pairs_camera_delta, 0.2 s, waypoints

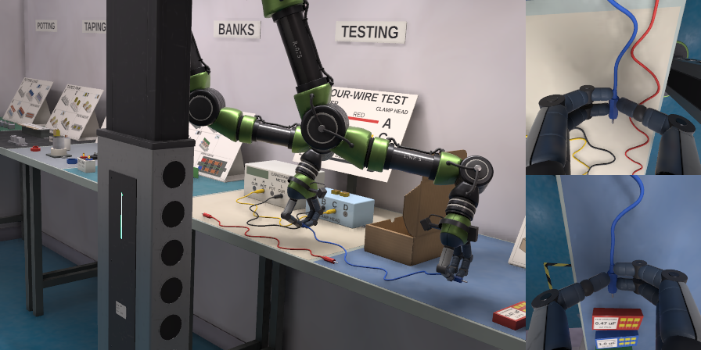R 416 232 1420, -1 97 24, 64 -19 75, 5, tips 0 -13 127, 12 9 130, -12 10 130. L 108 146 1772, 1 98 22, -81 14 -57, 5, tips 0 12 126, 12 -9 129, -12 -11 130. Base. Camera 528, 5 -98 -19

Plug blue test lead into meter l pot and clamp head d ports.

R: position x=-65 y=-10 z=+49 rotation rx=+1.3 ry=-12.7 rz=-2.4 grip=-5 thumb thumb_x=+0 thumb_y=+10 thumb_z=-5 index index_x=+0 index_y=-8 index_z=-5 middle middle_x=+0 middle_y=-9 middle_z=-6 | L: position x=-20 y=-15 z=+51 rotation rx=+0.1 ry=+11.5 rz=-1.6 grip=-5 thumb thumb_x=+0 thumb_y=-9 thumb_z=-5 index index_x=+0 index_y=+8 index_z=-5 middle middle_x=+0 middle_y=+8 middle_z=-5 | base forward=+0 left=+0 turn_left=+0.0
